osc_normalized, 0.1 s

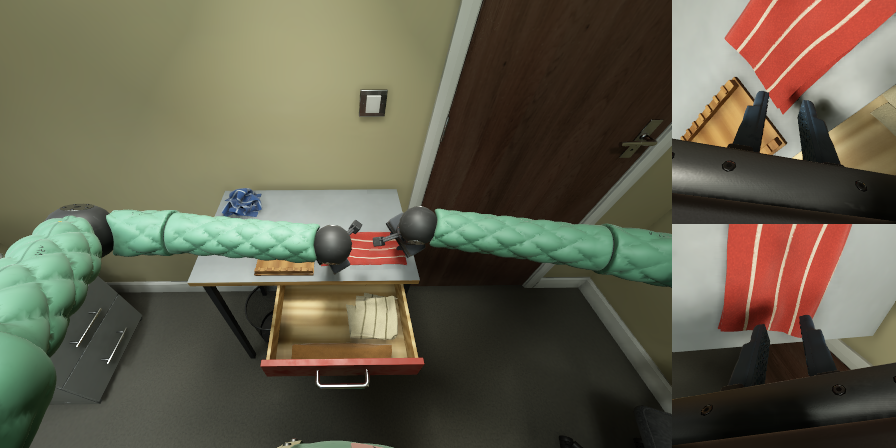R 685 -186 873, 50 3 -87, 74 50 45, 30. L 636 13 868, 52 3 -86, -73 -51 -46, 30. Base. Head 0 46. Camera 144 -2 1516, 69 0 -72, 0 -100 0

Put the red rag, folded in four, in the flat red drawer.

[0.041, 0.016, 0.017, -0.049, 0.059, 0.076, 0.41, 0.008, -0.014, 0.014, -0.059, 0.049, 0.072, 0.42, 0.000, 0.000, 0.000, 0.000, 0.000]
